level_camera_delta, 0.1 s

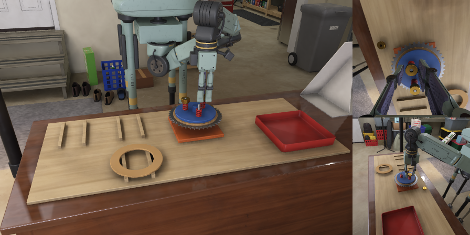R 90 394 840, 0 100 -1, 8 -1 -100, 34. Base. Camera 520, 0 50 87, 100 -1 0

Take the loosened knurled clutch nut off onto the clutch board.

R500500500500562500500 B500500500
